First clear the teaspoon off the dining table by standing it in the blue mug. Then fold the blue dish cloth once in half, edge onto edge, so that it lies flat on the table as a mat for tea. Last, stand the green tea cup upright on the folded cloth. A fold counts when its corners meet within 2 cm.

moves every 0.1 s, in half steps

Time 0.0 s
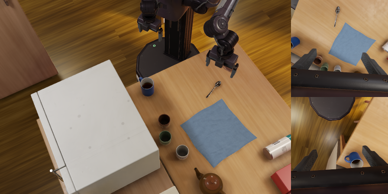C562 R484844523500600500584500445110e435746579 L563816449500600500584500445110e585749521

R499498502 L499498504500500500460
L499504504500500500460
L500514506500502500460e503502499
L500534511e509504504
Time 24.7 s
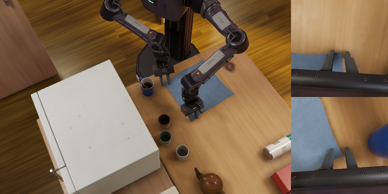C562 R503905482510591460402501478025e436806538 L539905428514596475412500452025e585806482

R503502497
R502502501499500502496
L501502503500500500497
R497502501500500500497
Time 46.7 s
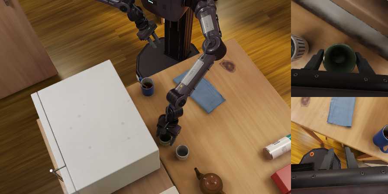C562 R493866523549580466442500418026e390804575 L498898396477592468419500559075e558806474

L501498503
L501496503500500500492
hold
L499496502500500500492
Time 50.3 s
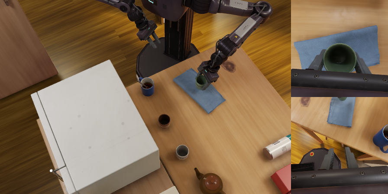C562 R493866523549580466442500418026e390804575 L549888472464592484461500592063e624822537

hold
hold
L499504502
L499514502
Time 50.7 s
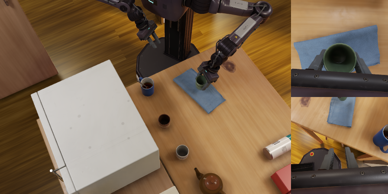C562 R493866523549580466442500418026e390804575 L549889472464592485461500592063e624822536

L499524502
L499532502
L497528501
L500518500
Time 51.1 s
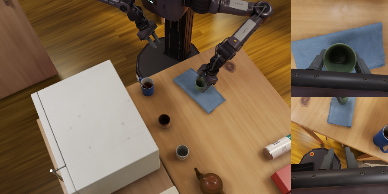C562 R493866523549580466442500418026e390804575 L549895472464592485461500592063e624821535

L499512502
L499510504
hold
hold
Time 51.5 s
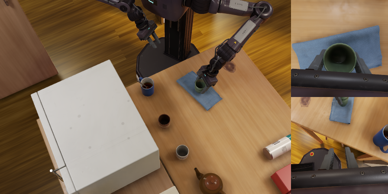C562 R493866523549580466442500418026e390804575 L549898471464592485461500592063e624821535

hold
L499498502500500500531
hold
hold
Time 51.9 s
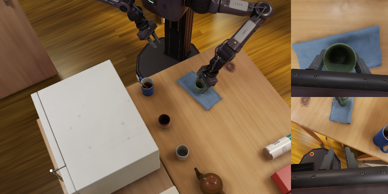C562 R493866523549580466442500418026e390804575 L549898471464592485461500592063e624821535

hold
hold
hold
L501494503
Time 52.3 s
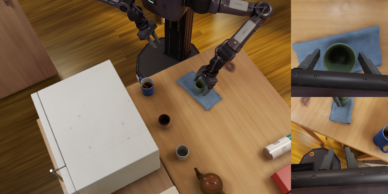C562 R493866523549580466442500418026e390804575 L549898471464592485461500592094e624821535

L505486504e500508506
L508470507e498512510
L514452509
L522438510e504490518
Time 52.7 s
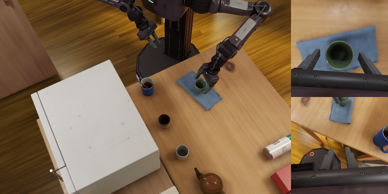C562 R493866523549580466443500418026e390804575 L551891472464592484461500592094e624822538

L531426509e506472519
L541422505e507458522
L555426497e508448524
L562434489e504440525
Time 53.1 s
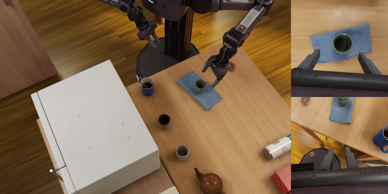C562 R493866523549580466443500418026e390804575 L560875473464592484461500592094e626814545

L566438484e499440519
L561444484e496438516
L554452488e493440512
L540462491e493450508
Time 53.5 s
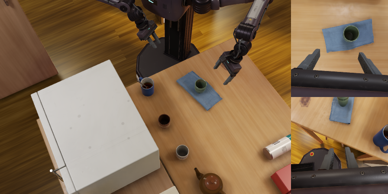C562 R493866523549580466442500418026e390804575 L573863469464592485461500592094e625801549

L525476496e494468504
L513488499e497484501
hold
hold
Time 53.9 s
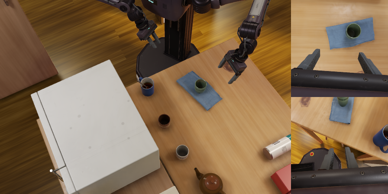C562 R493866523549580466442500418026e390804575 L577860468464592485461500592094e624796550

hold
hold
hold
hold
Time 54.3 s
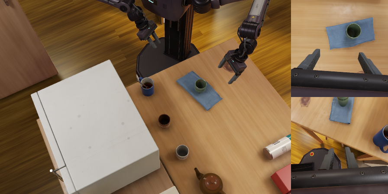C562 R493866523549580466442500418026e390804575 L577860468464592485461500592094e624796550

hold
hold
hold
hold
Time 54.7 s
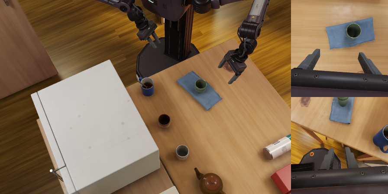C562 R493866523549580466442500418026e390804575 L577860468464592485461500592094e624796550

hold
hold
hold
hold
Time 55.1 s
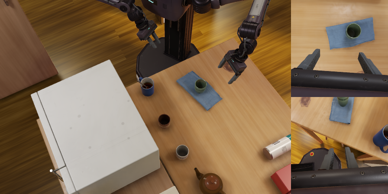C562 R493866523549580466442500418026e390804575 L577860468464592485461500592094e624796550

hold
hold
hold
hold
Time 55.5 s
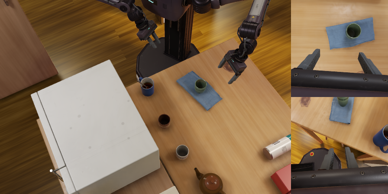C562 R493866523549580466442500418026e390804575 L577860468464592485461500592094e624796550

hold
hold
hold
hold
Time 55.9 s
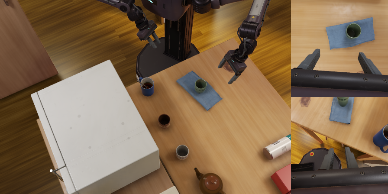C562 R493866523549580466442500418026e390804575 L577860468464592485461500592094e624796550

done
